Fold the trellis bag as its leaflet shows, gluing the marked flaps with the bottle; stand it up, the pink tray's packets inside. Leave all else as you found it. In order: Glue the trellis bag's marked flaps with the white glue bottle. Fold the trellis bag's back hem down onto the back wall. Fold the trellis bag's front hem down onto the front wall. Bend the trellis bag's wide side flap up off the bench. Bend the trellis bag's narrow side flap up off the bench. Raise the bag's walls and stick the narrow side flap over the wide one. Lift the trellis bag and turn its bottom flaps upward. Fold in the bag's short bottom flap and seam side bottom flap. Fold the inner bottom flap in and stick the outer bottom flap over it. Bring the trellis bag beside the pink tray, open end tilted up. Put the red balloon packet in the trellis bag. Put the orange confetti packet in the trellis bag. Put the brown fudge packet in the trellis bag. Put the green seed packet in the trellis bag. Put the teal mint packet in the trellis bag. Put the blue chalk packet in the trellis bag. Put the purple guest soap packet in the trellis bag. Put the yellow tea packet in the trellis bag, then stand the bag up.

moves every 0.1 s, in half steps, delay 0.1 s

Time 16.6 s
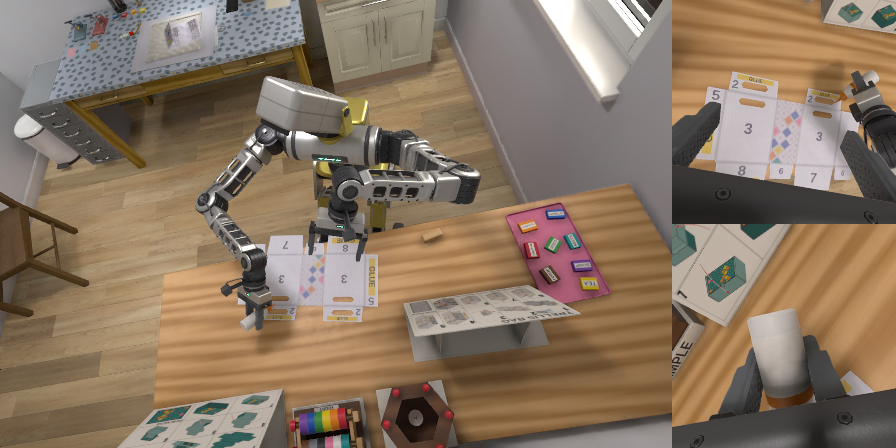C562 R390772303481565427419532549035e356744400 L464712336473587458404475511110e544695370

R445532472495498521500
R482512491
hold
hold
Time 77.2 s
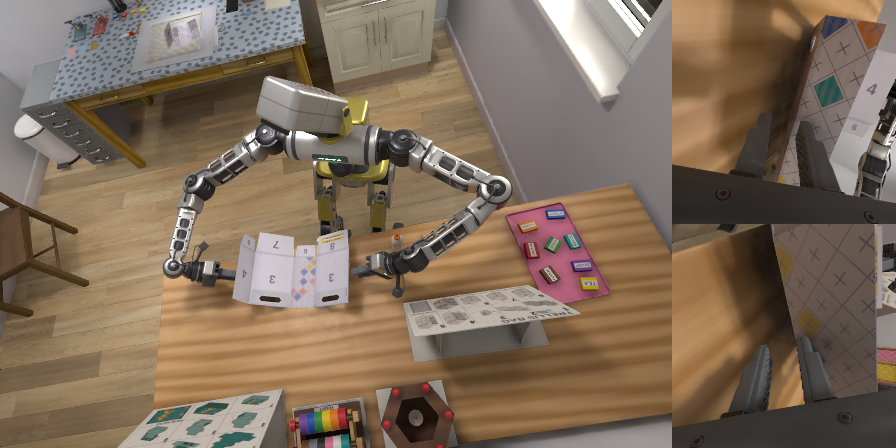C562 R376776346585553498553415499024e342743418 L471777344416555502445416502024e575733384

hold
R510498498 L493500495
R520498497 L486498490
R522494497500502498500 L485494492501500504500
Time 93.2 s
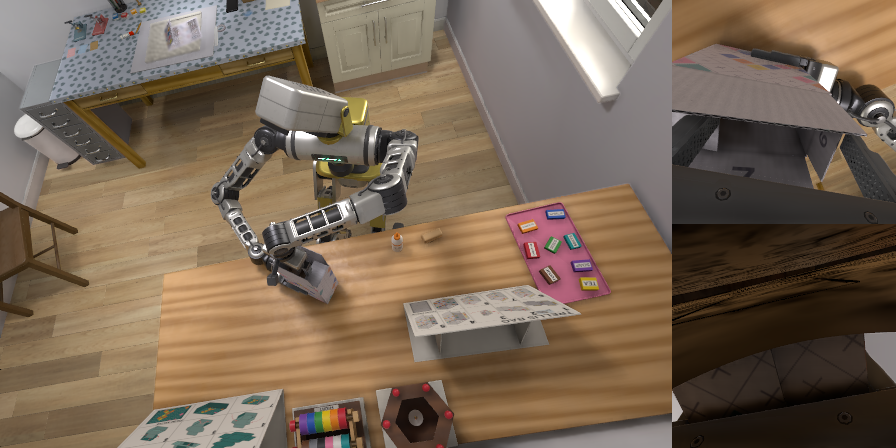C562 R436780341588509454546500589080e350772427 L427742343487599507413486546110e501693366

L530516485497500492500
L520524489492500485500
L511528494489500480500
L502530500494500485500
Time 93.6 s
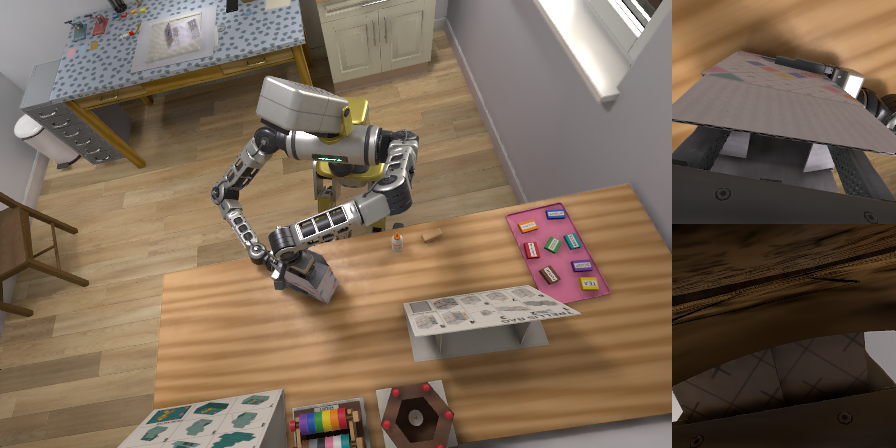C562 R437780341588509454546500589080e350772428 L433746340495600502412494547085e503693366

L500530500497500494512
L500530500
L500528500500500500509
L498524500
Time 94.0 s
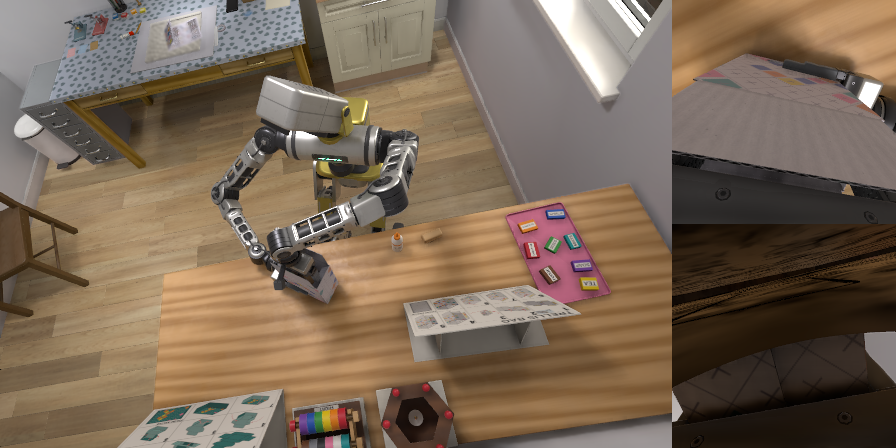C562 R437780341588509454546500589080e350772428 L434752340500600500412500547105e501694366

L498508500
L500462500
L500414500
L500390500
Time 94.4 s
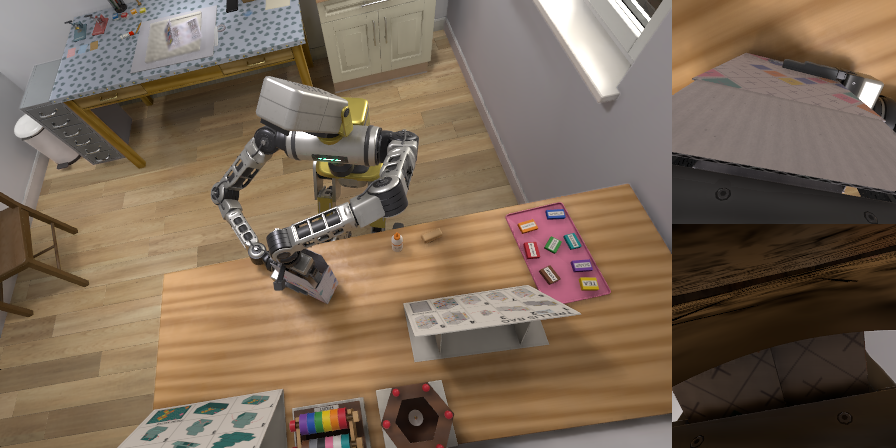C562 R437780340588509454547500589080e350772428 L433749340500600500412500547106e501694366

L498394500500504500504e478466530
L500416500500520500500
L500442502500542500500
L500470502500566500500
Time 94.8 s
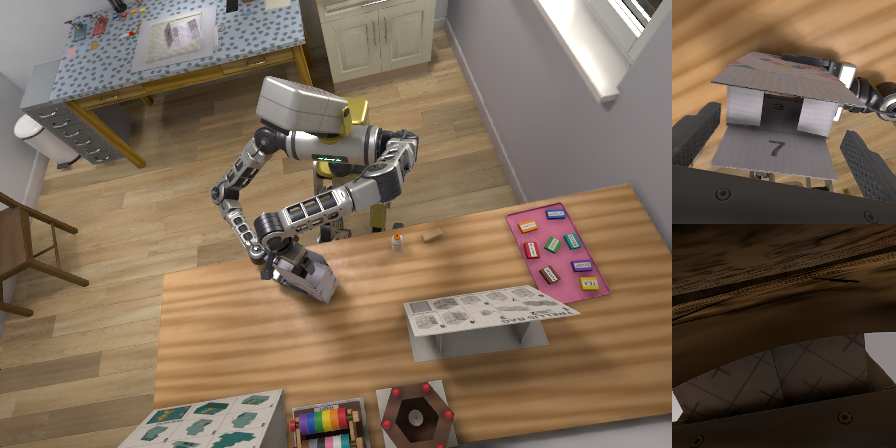C562 R436780341588509454546500589080e350773428 L433730340500600500414500552110e498687371

L503490504500584498500
L503500504500592498500
L503500504500594500500
L503500504500596500500
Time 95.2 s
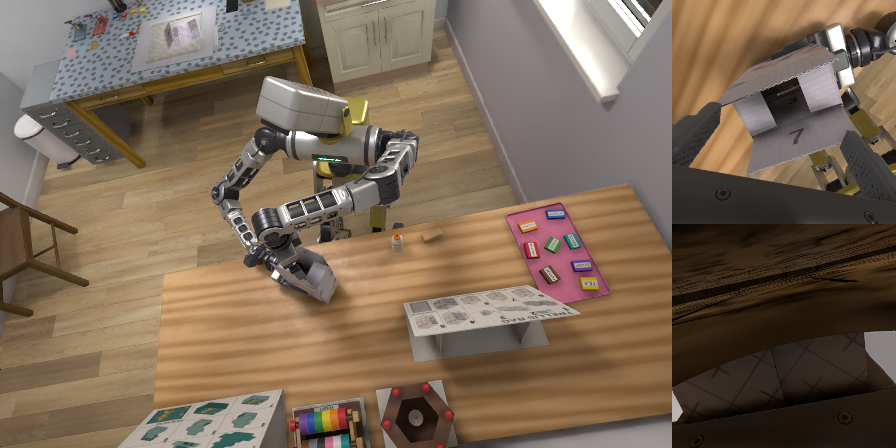C562 R436780341588509454546500589080e350772428 L434726341500600500463500593110e497688370

L503500504500596500500
L501502504502594500500e503506495
L501500504500588500500
L500500502500556500500
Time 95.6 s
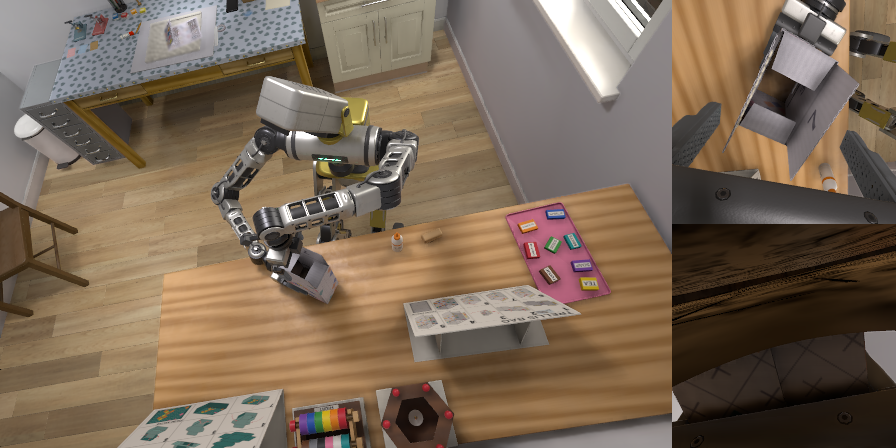C562 R436780341588509454546500589080e350772428 L434726341500600500531500595110e498690369

hold
L500502500500502500500
L500500500500500500500
hold
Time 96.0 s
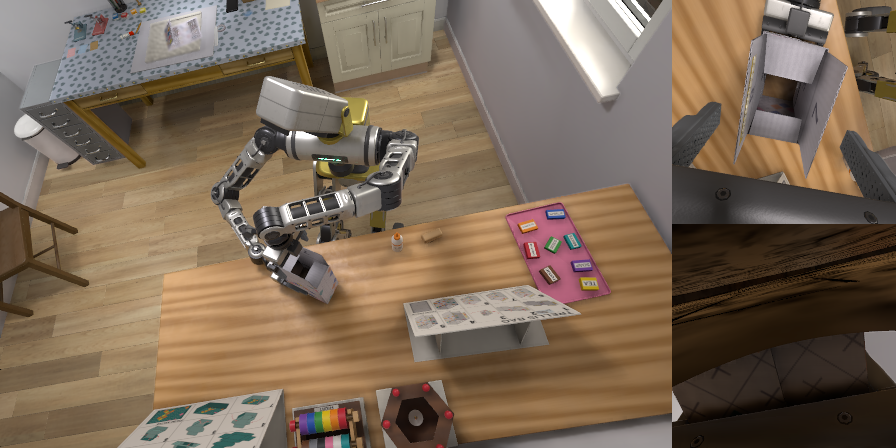C562 R436780341588509454546500589080e350772428 L434726342500600500547500588110e499691368

hold
L500518500
L500536498
L500544498
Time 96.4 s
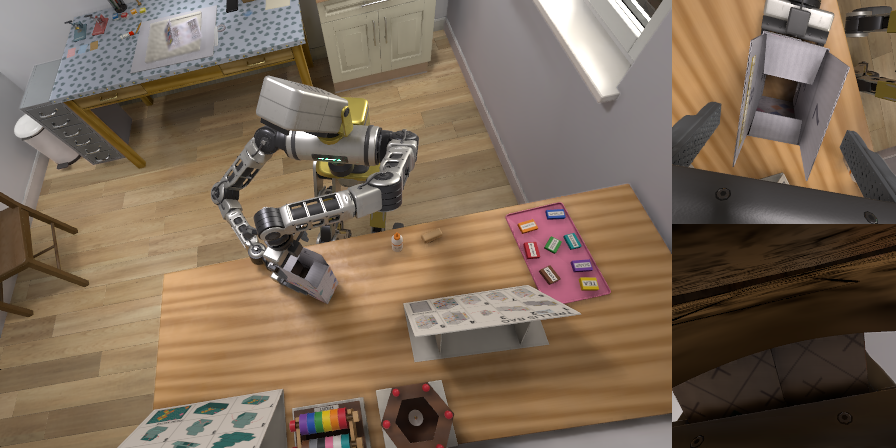C562 R436780341588509454546500589080e350772428 L434728342500600500547500588110e499691368

L497542494
L491534479
L482528466500500500460
L486526474500500500460
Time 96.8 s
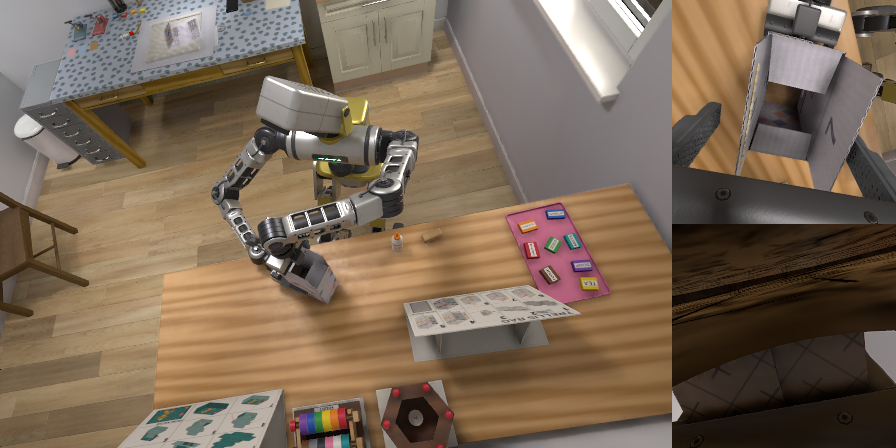C562 R436780341588509454547500589080e350772428 L433736339500600500546500589110e499695365

L494528489498500500460
L497532496494500503461
L500534500489500506500
L500530500481500509500
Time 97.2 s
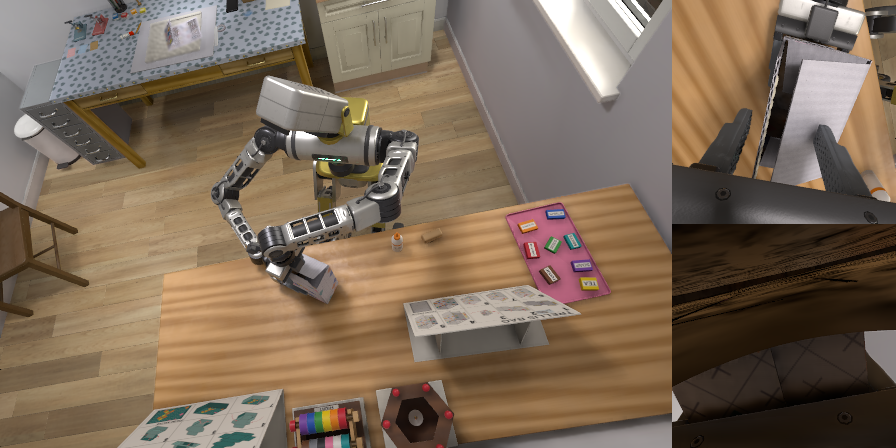C562 R436780340588509454547500588080e350772428 L431743336499600498547502588043e498698364

L502522502476500514500
L502508502466500518500
L503496504459500521491
L505492507455500523500
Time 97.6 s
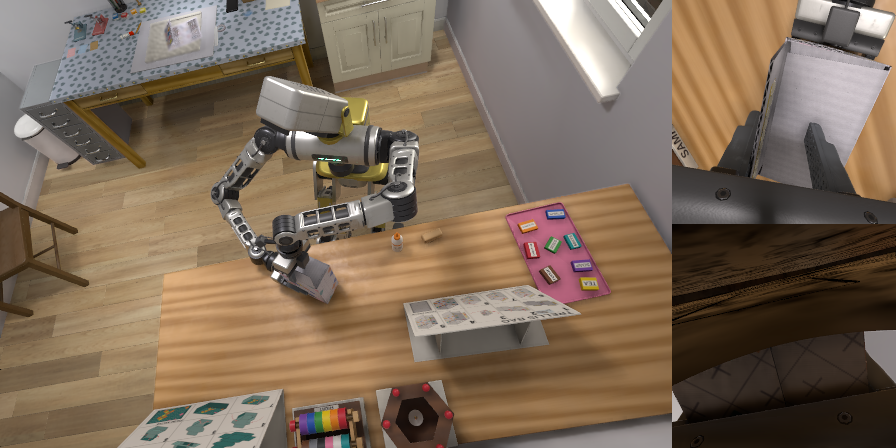C562 R437780341588509454546501589080e350772427 L432746337488597477545526585031e507696363

L506492511455500523500
L506492513455500523500e542468522
L506492513461500520500
L509488521
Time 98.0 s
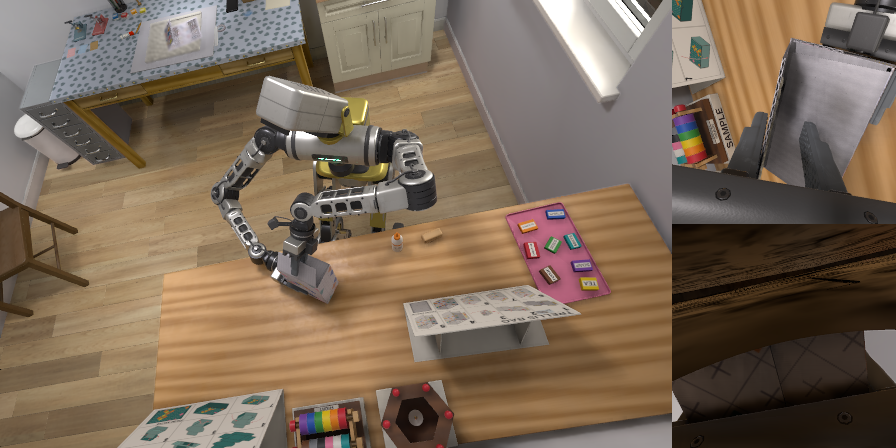C562 R437780341588509454546502589080e350772428 L433744338472580447537560571031e519690366

L515482528502500498500
L514486526522500486500
L514498526539500480500
L512512524547500476500
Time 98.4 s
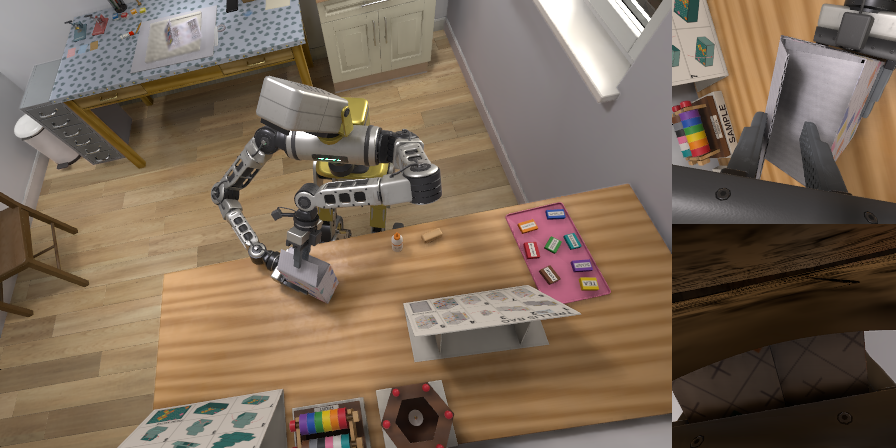C562 R437779341588509454546502589080e350773428 L435741343473581448538559571031e522687368

L509520521549500474500
L506524515549500474500
L504526512547500476500
L501524506538500482500
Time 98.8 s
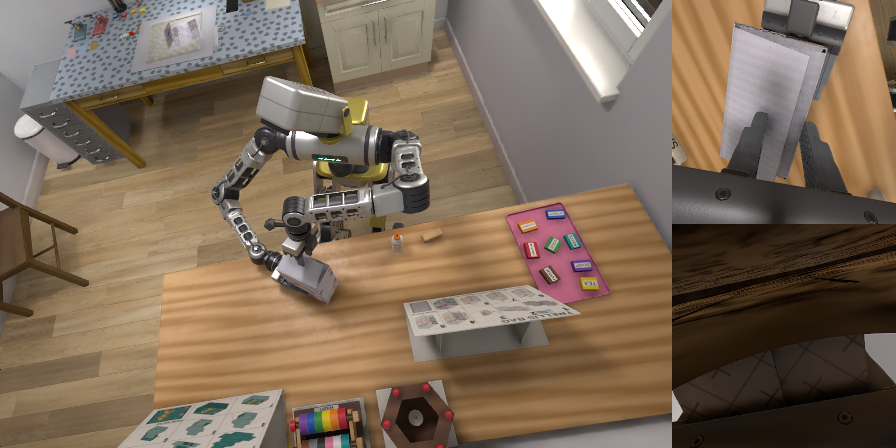C562 R437780341588508454547500589080e350773428 L437745347491598483546519587031e515692365

L500518502528500485500
L500510500515500492500
hold
hold
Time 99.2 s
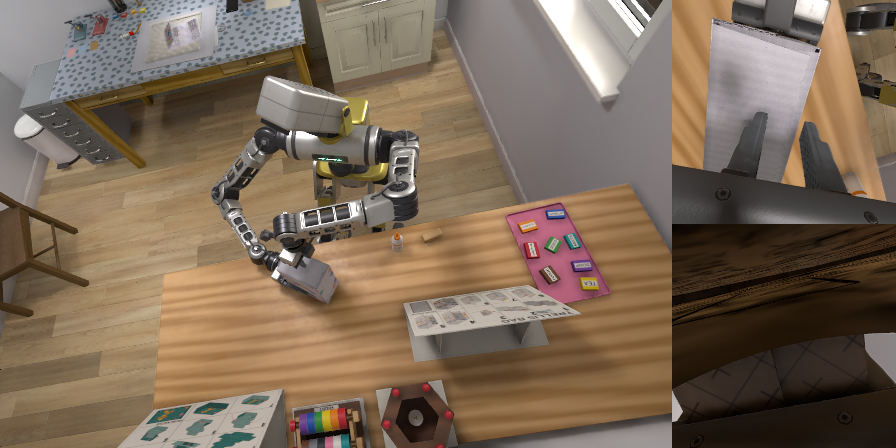C562 R437780341588509454546500589080e350772428 L438747348500600500546500589031e508696363

hold
hold
hold
hold
L498510498
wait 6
L498506500
L500486500
L500462502
L500442502
L500442502
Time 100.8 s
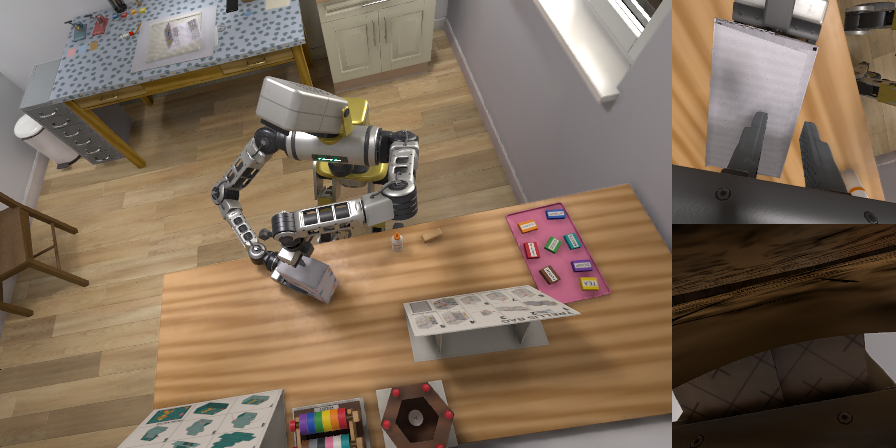C562 R436780341588508454547500589080e350773428 L438744348500600500546500589031e508695364

L500464500
hold
hold
L502500500
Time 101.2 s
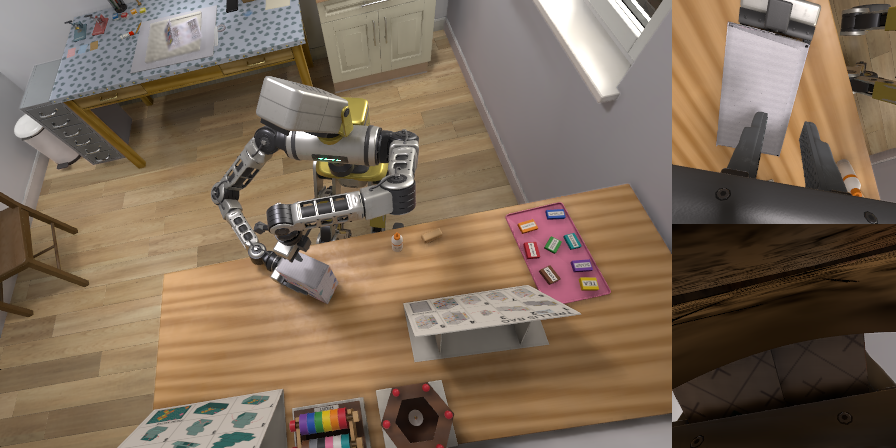C562 R436780341588508454547500589080e350773428 L438736348500600500546500589031e507692366

L508500499500498500529
L547500492500486500500e547490501
R502496500504502497500 L591500486500472500500e587490502
R514474500520504489500 L615500482500464500500e606496507
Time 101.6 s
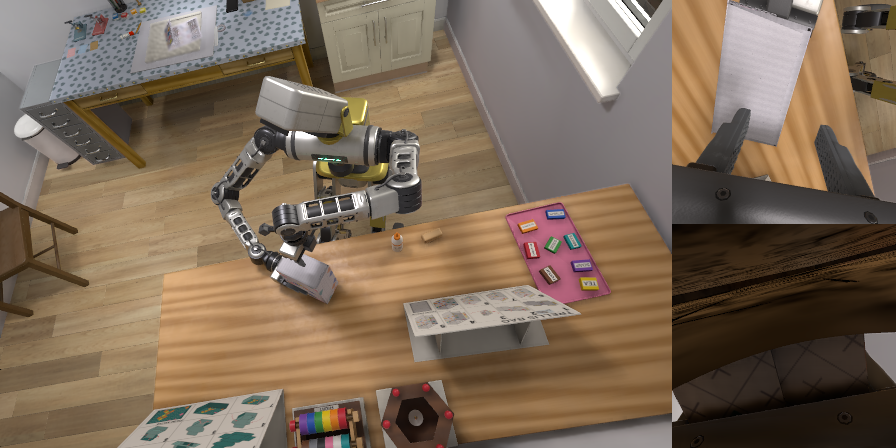C562 R436780340588508454547500588080e350772428 L444736347500600500540500592060e511691366

R526450500541504477500 L617500481500464500500e605504512
R534444499558506469500 L615500482500464500500e600506518
R540452498569508461500 L615500482502464500500e597510523
R544460499572508458500 L615500482502464500500e592514528
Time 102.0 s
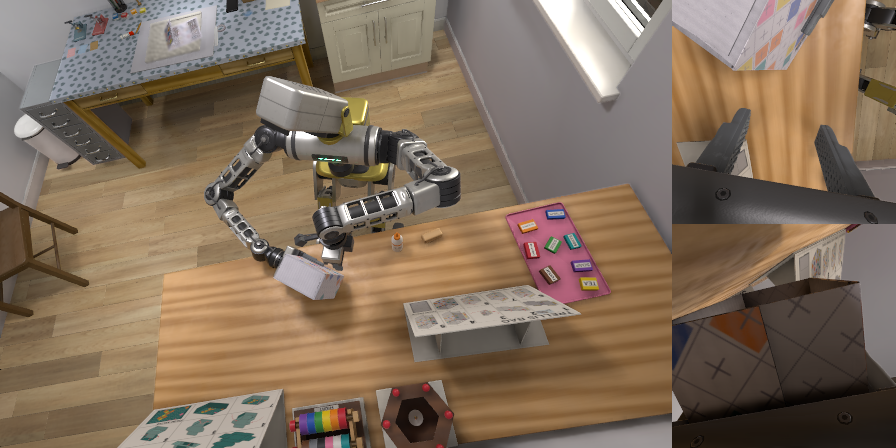C562 R441771340588508453547470583080e348766423 L466736344500600500518500598060e533691368

R544462499572508456500 L615500482500464498500
R544456497572508454500 L615500482500464498500
R544450499571508452500 L615500482500464500500
R546448499571508452500 L615500482500464500500
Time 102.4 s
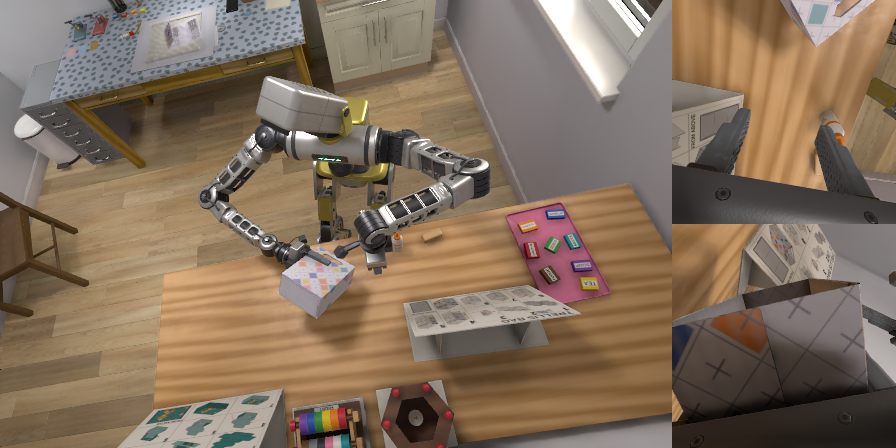C562 R452761340587504451529416545080e348757414 L493736339500600500488500599060e552695374

R546446497569508452500 L615500484500464498500e561522541
R544444497569508451500 L613500482500464498500
R542446497569508449500 L607498483500466500500
R542446497566510447500 L567500489502478500500
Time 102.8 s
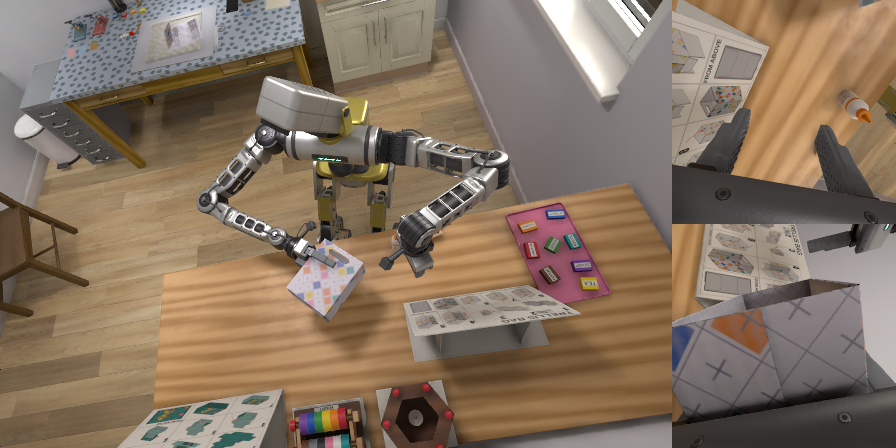C562 R460751339585500447501400502080e352751406 L514736336500600500465500594060e566701382

R542446497564510447500 L524500496
R542446497564508445500 L500500500
R540450496561508448500
R526468498537506468500
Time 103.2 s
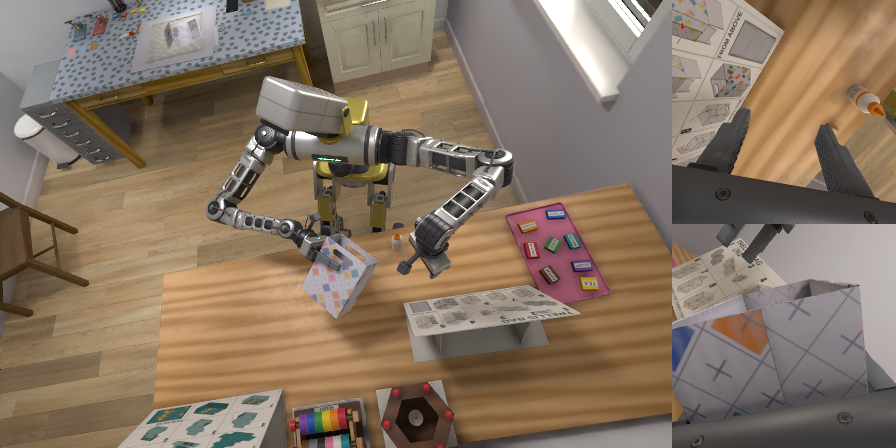C562 R470738339579494439458423452080e360754400 L523736334500600501456499590060e569704385

R508488499512502488500
hold
R500500500
hold
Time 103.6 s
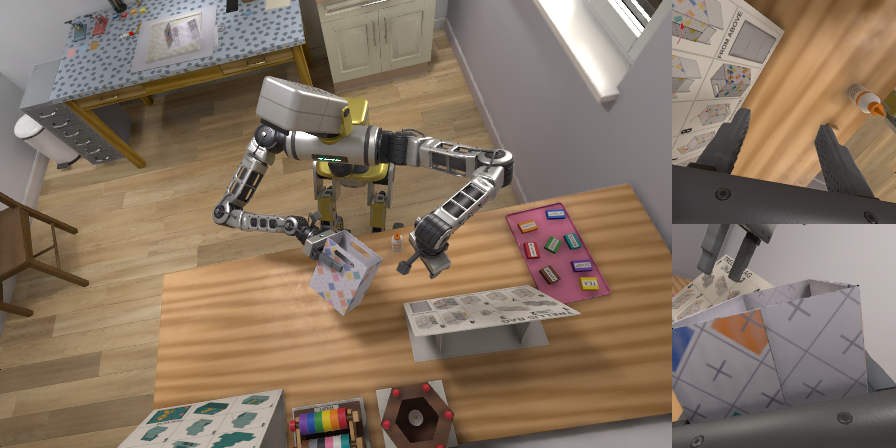C562 R472736338577493437450433445080e364757397 L523736334500600500456500590060e569703385

R500500500500500500500 B497500496
B493500488
B487500479
L498500500 B481500471
B476501463
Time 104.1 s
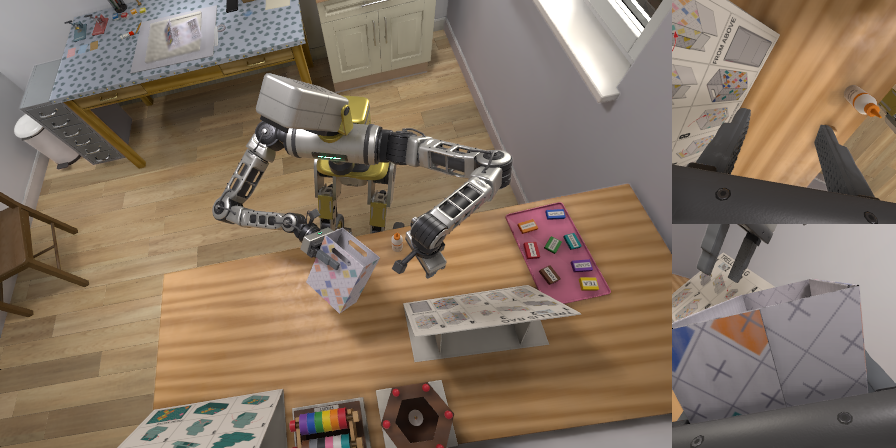C562 R469736340575493435448433447080e363757403 L520736335500600501459499591060e568703384

R498498502 B472501456
B467502449
L498498500 B463502442
B459503435
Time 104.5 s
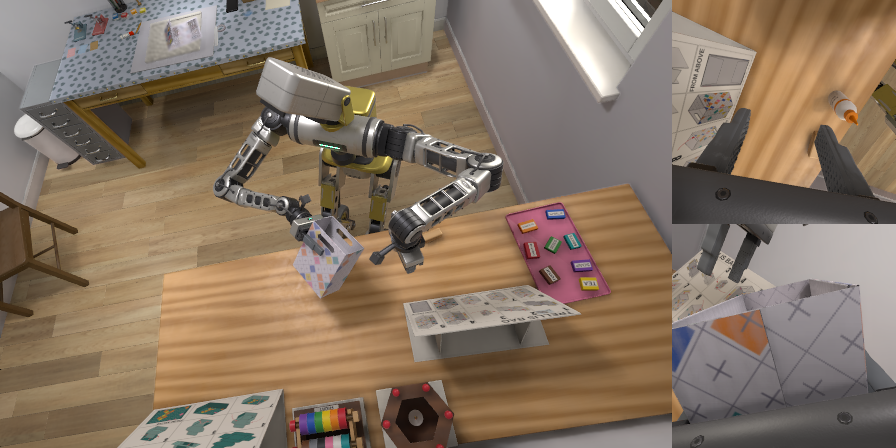C562 R458736352567493426442433454080e361757428 L508736340500600501471499596060e561703383

B456503430
R500500500 B453503426
B450503423
L500500500 B448504419
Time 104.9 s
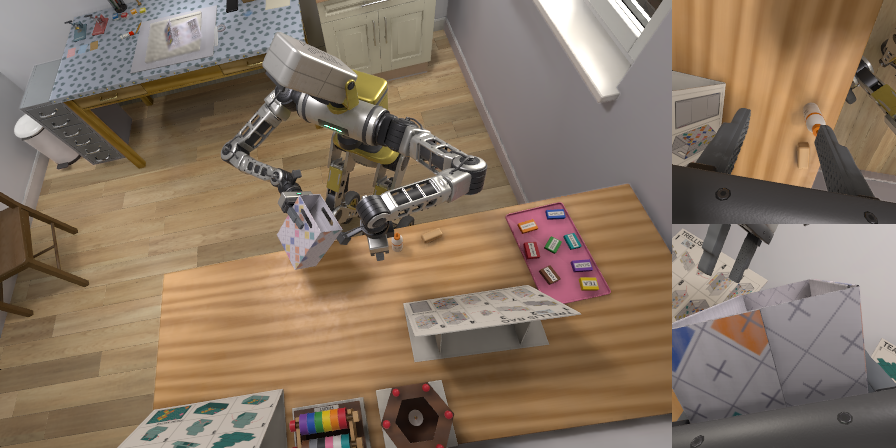C562 R444736373550493414433433467080e364757466 L489736351500600501491499600060e551703382

R500500500 B447504417
R500500500 B446504415
B446504415
B446504416
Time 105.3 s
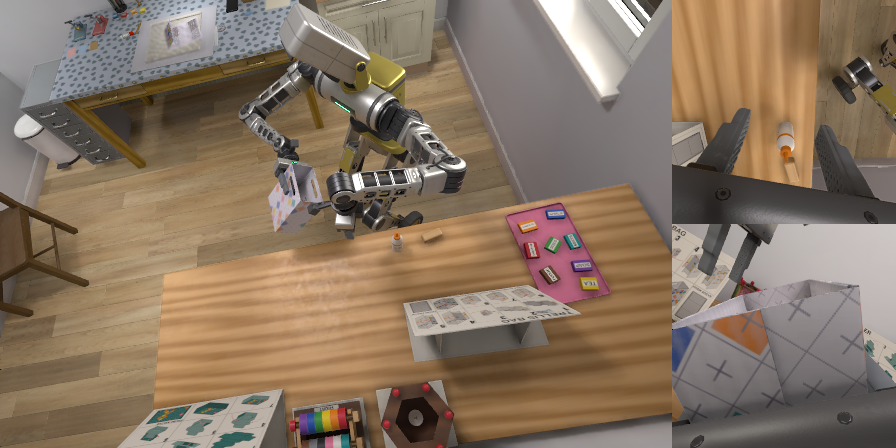C562 R432736401528493404427433484080e377757512 L471736369500600501515499599060e538703384

B447504417
B449504419
B451504422
B453504426
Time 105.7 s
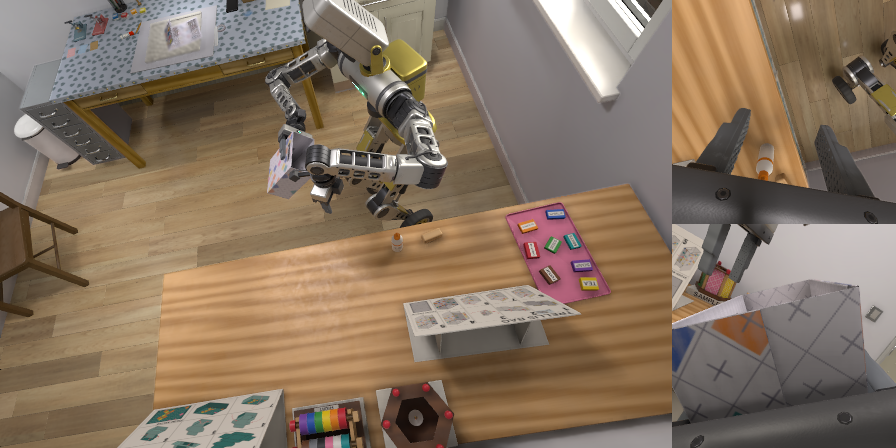C562 R428736432503493400426433502080e402757553 L458735391500600500539499592060e527703390

B456503431
B459502436
B463502442
B468502449
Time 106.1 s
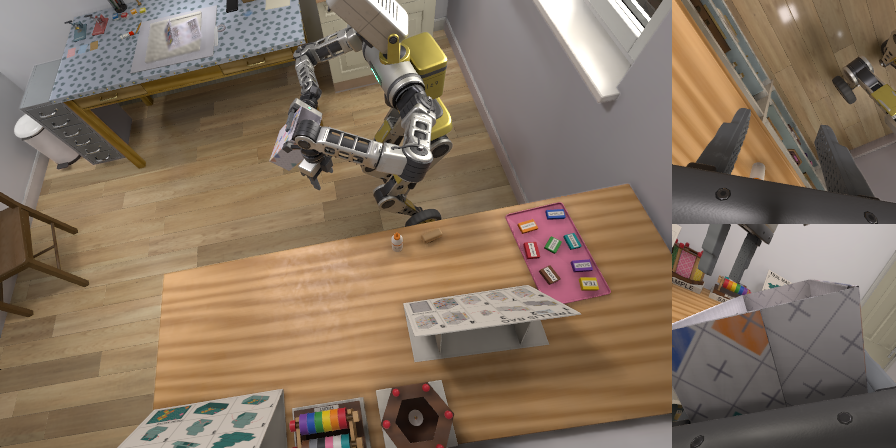C562 R431736458483493402428433517080e430757581 L452736412500600500557499582060e518703396

B473501456
R500502498 L500502498 B477500464
R500500498 B482500472
L502500498 B487500480
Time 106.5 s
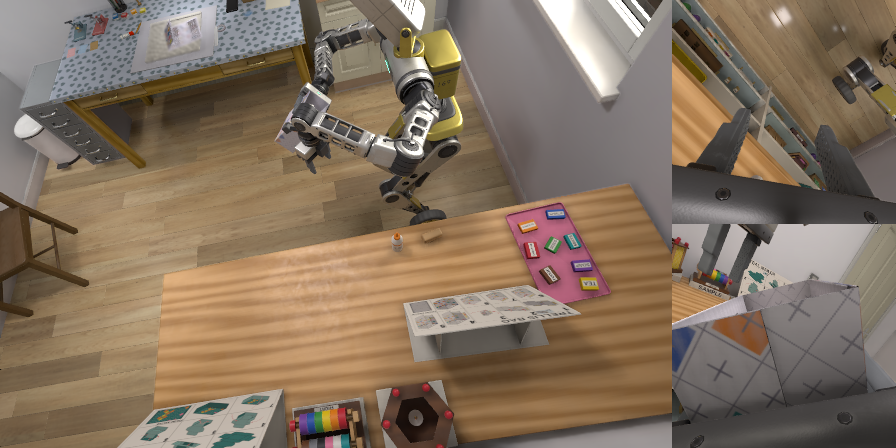C562 R435736474470493405431433527080e451757596 L450736426501600500568500573060e514703401

B493500488
R500502498 B497500497
L500500500 B500500506
B500500515
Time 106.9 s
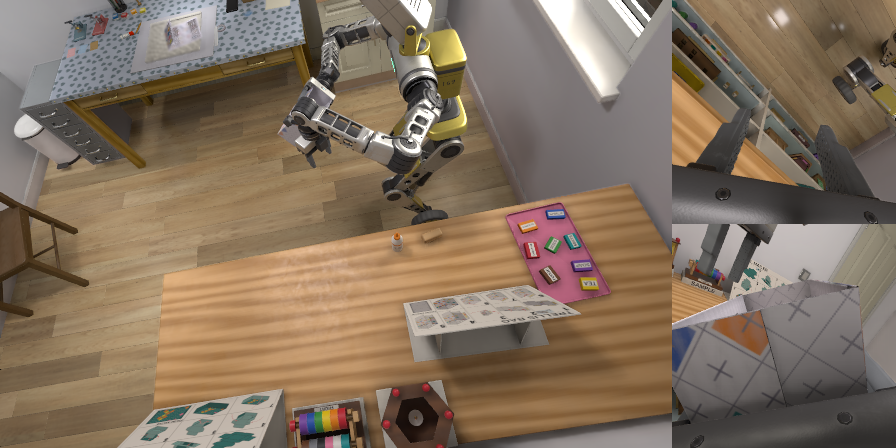C562 R437736479466493406432433530080e458757600 L450736430500600500571500571060e513703402

B500500524
L502500500 B500500532
R502498498 L502500498 B500500540
B500500547
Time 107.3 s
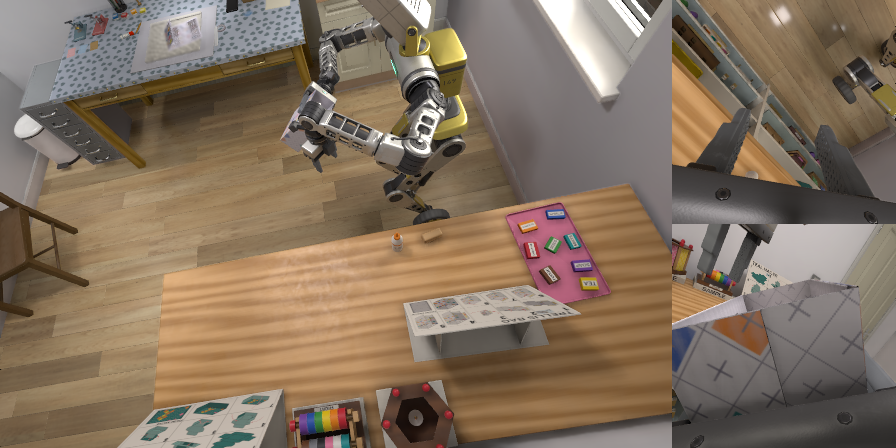C562 R440736472472493404430433525080e453758594 L456736424500600500566500575060e521703401

B500500554
L502500500 B500500561
B500500567
B500500572
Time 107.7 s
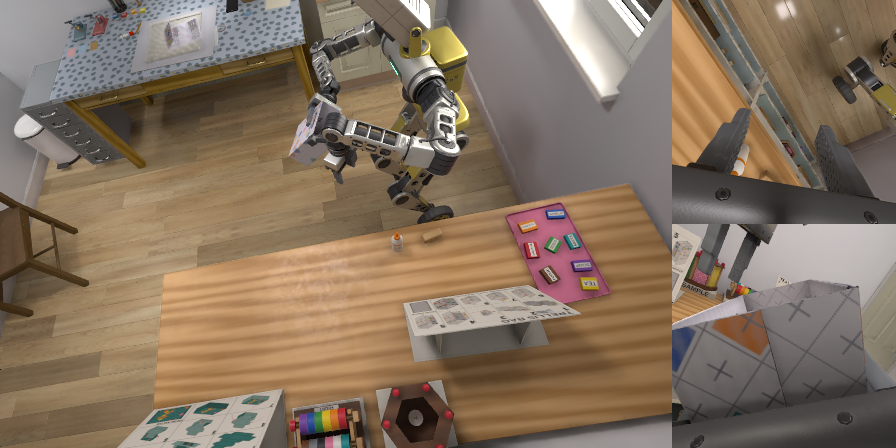C562 R450736456487493401427433514080e443757579 L473736411500600500554500584060e540704399

R502500500 B500500576
B500500579
L502500500 B500500582
R500500500 B500500584
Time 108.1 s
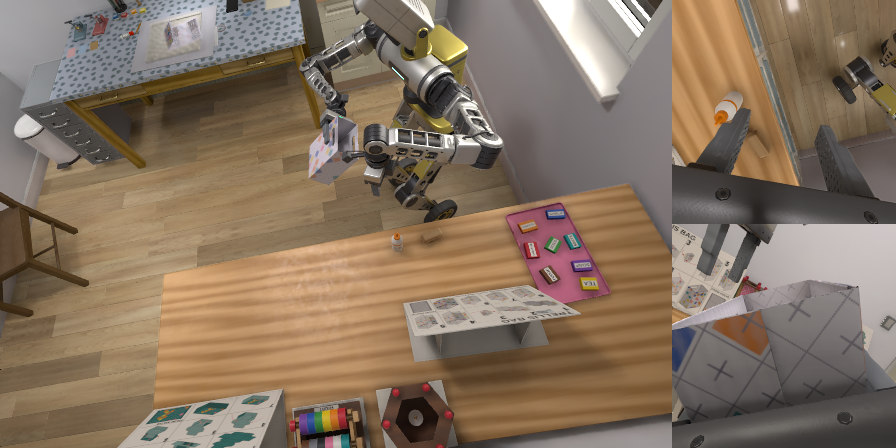C562 R467736437509493401426433498080e433758556 L500736399500600500533500594060e568704401

B500500585
B500500584
R500500500 B500500583
B500500582
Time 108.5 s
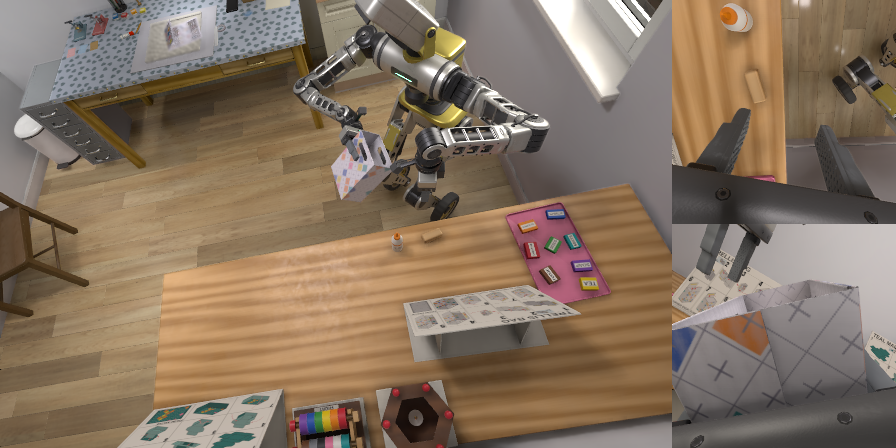C562 R491736421534493406429433479080e429758527 L533736392500600501509499600060e598704411

B500500579
B500500575
B500500570
B500500565
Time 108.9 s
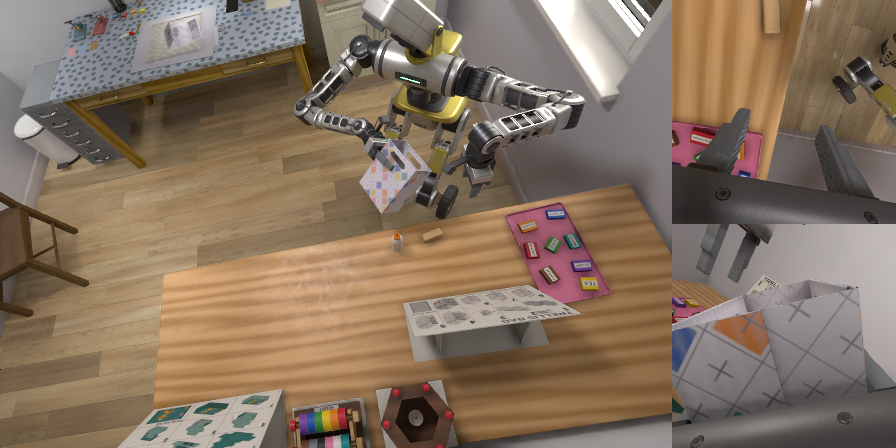C562 R517736412555493417435433463080e431758501 L564736393500600500486499599060e623704428

B500500558
R498500500 L498500498 B500500552
B500500545
B500500537
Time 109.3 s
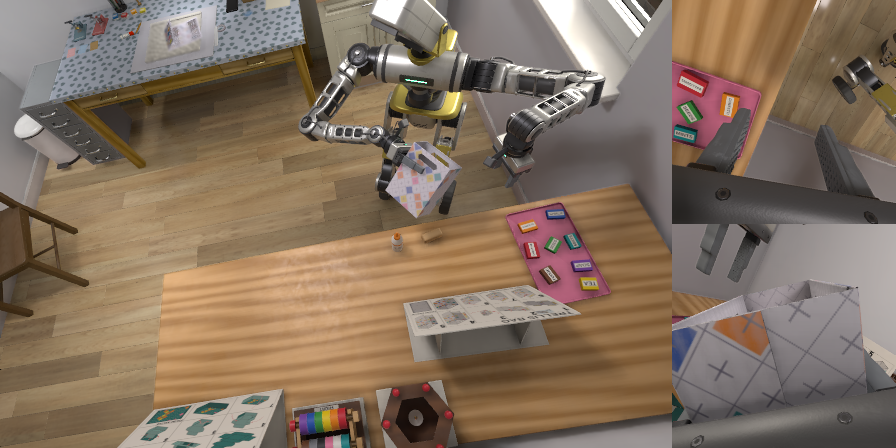C562 R537736409569493428443433452080e437758482 L586736399500600500468499595060e638704443

B500500529
R498500500 L498500500 B500500520
B500500512
R498500500 B502500505
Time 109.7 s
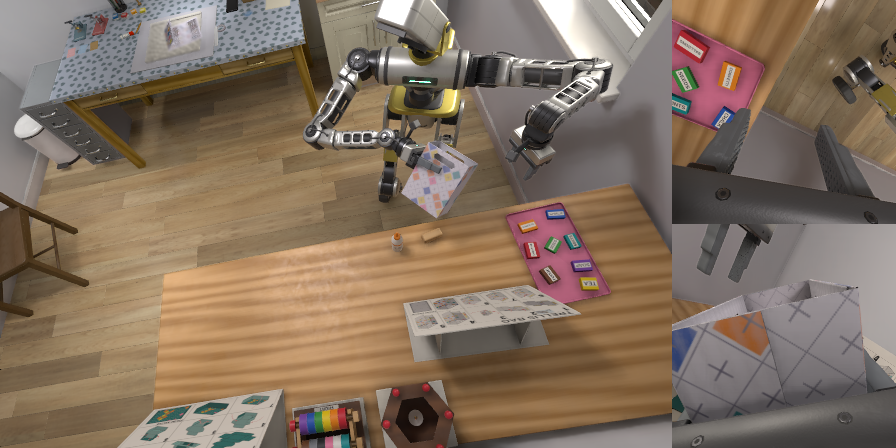C562 R547736409575493434447433447080e441758472 L597736403500600500460499592060e645704452

L498500500 B511500506
B525501511
B540501519
B551501525
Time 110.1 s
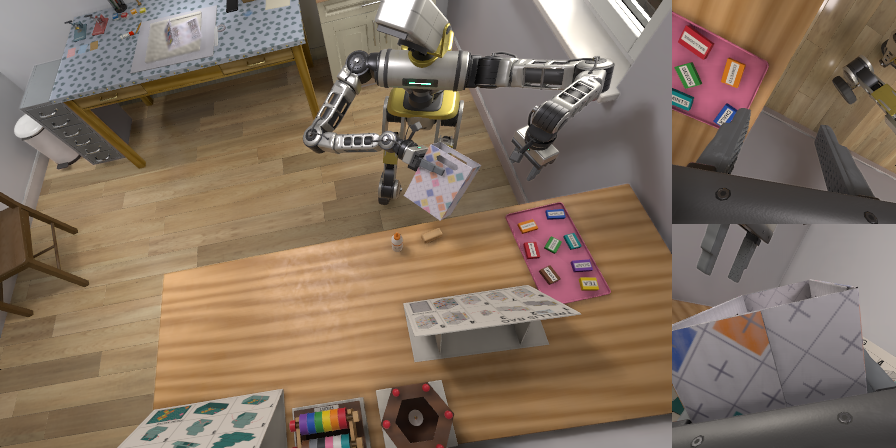C562 R548735405576493436449433446080e441758466 L599735401500600500458500591060e646704450

L502502498 B558501529
B561502531
B559502530
B554502527
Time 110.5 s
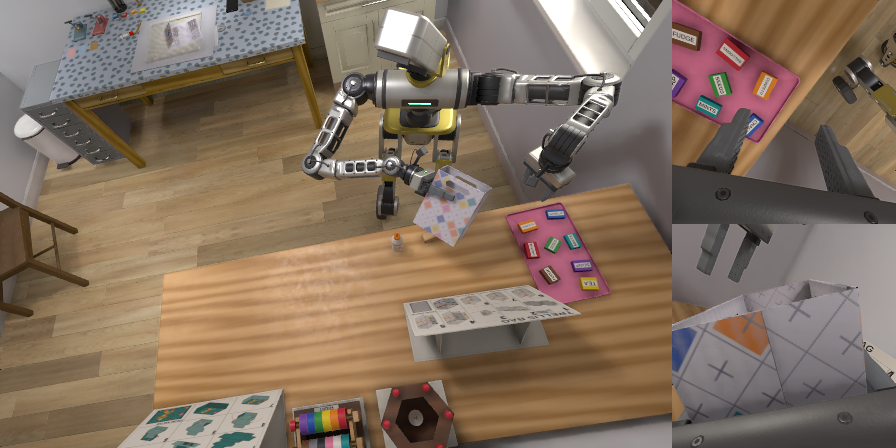C562 R553736383581493442453433442080e441758435 L604736382500600500451500587060e647704436

B545501523
B533500517
L498498502 B519500509
hold
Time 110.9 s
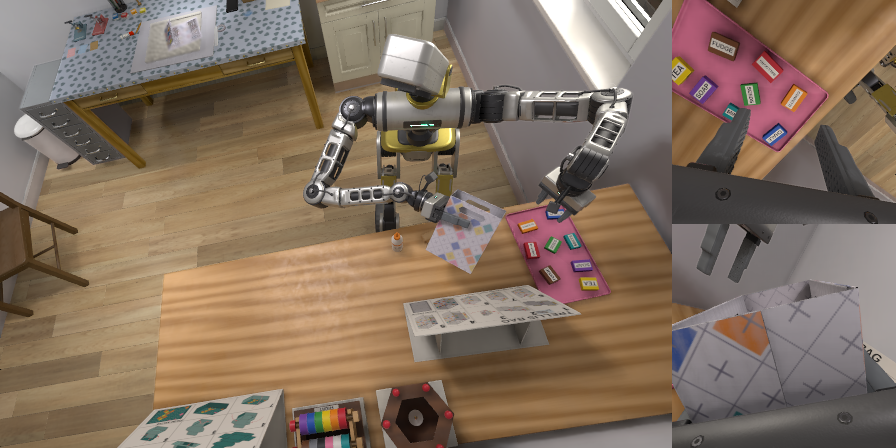C562 R559736364585493448457433439080e444758408 L609736367500600501445499583060e648704424

hold
hold
hold
hold
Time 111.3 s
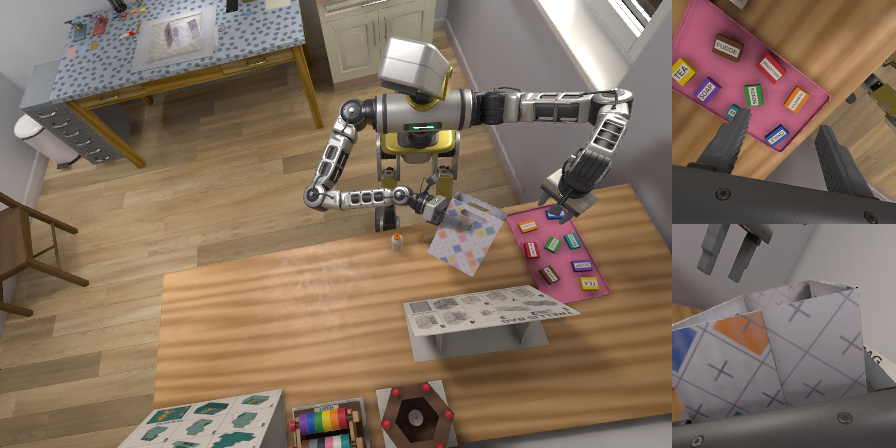C562 R559736363585493448458433439080e444758407 L610736367500600500444500583060e648704423

hold
R500534486500522500500 L506544489500516500507
R497568470500542502500 L512586476500532500500
R498584462500552500500 L512606476500540500500
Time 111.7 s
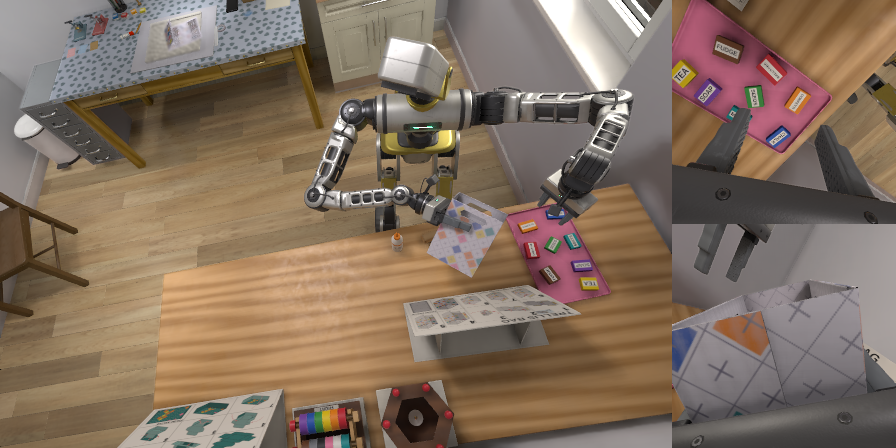C562 R559738362583493444455433441080e446761407 L610738366500600500448500585067e649705422

R495576466500550500500 L508600485498540500500
R495550481500532500500 L505600491498540500500
R497518492500512500500 L505600493500540500500e506526497
L503600493500540500500
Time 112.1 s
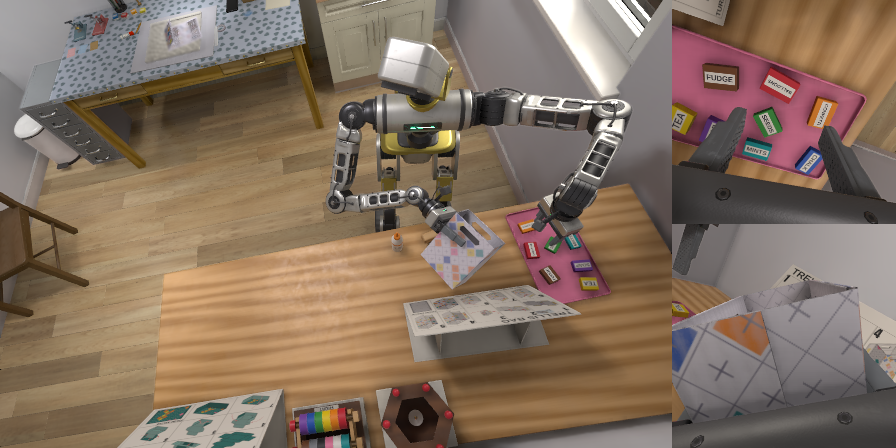C562 R558753356561494421439433458080e459782416 L612761362500600500475500597067e651713421

L501594496500536500500
R502500502500500500500 L502562498500522500500
hold
hold
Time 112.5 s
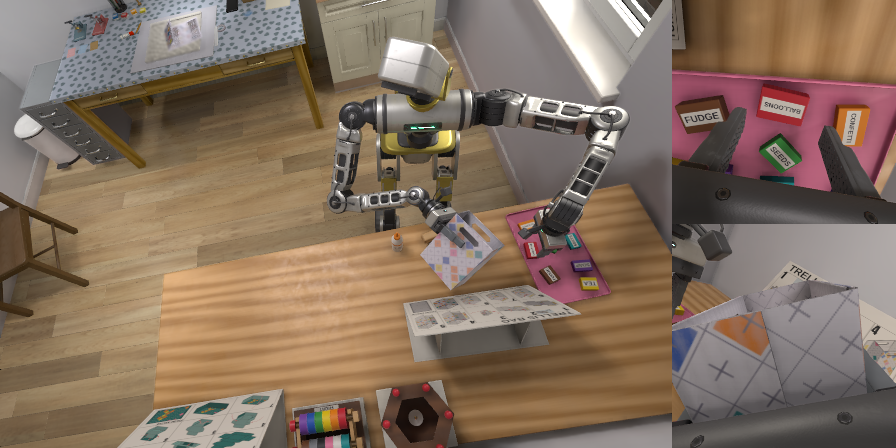C562 R558753355560494420438433459080e459782416 L612779361500600501499499600067e652718420

L500498500
L500504500
L500530500
L500556500500500500497
